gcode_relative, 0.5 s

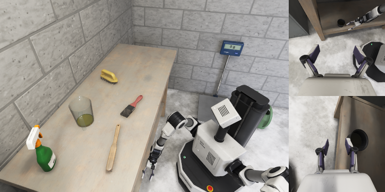R 577 -116 362, 57 37 -73, 76 -58 30, 50. L 551 276 724, 33 -68 -65, -87 -49 7, 96. Camera 900 425 1693, -37 -66 -65, -87 49 0

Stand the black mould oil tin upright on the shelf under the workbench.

T1 G91 G1 X-11.9 Y4.9 Z7.6 A-0.2 B0.1 C3.2 S49.8
T2 G91 G1 X0.0 Y-0.1 Z0.0
